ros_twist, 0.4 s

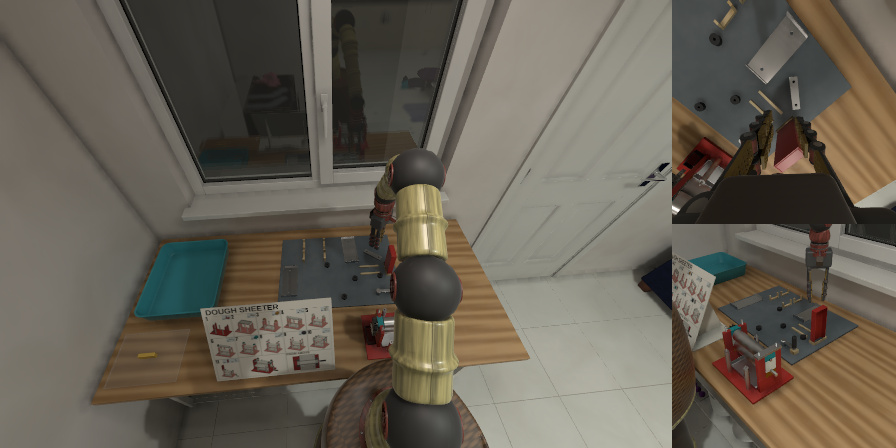R 618 -344 170, 0 0 -100, 43 -90 0, 36. Base. Camera 50 151 1090, 60 -31 -74, -46 -89 0

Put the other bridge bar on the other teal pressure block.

twist: {linear: {x: 0.080, y: -0.036, z: -0.202}, angular: {x: 0.00, y: 0.00, z: 0.17}}
gripper: {position: 0.036}
cmd_vel: {linear: {x: 0.000, y: 0.000}, angular: {z: 0.000}}
